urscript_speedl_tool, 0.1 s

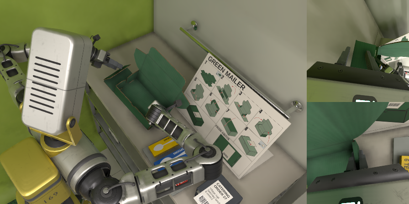R 53 998 737, 22 77 60, 67 33 -67, 9. L -169 911 941, 76 65 7, 57 -61 -55, 46. Base. Camera 1036, 0 78 63, 100 0 0

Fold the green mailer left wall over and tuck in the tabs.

speedl(in_tool([0.000, 0.000, 0.000, 0.00, 0.00, 0.00]), a=5) # right
rq_move(255) # right
speedl(in_tool([0.008, 0.106, -0.006, 0.00, 0.00, 0.00]), a=5) # left
rq_move(148) # left
set_base([0.000, 0.000, 0.00])
